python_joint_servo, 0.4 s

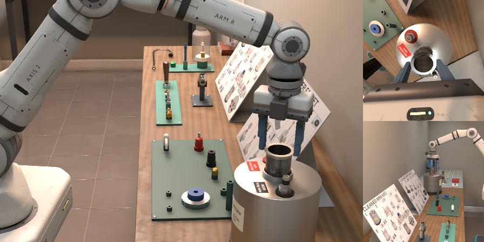R joints -6 31 80 0 69 115, 657 63 1061, 1 0 -100, 95 -32 1, 62. Torso joints 489. Camera 546 -947 1556, -8 91 -40, 100 10 1
arm.servo_j([-0.106, 0.544, 1.394, -0.003, 1.196, 2.004])
arm.gripper.move(0.062)
torso.move(0.489)

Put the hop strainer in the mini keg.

arm.servo_j([-0.106, 0.574, 1.456, -0.002, 1.103, 2.004])
arm.gripper.move(0.057)
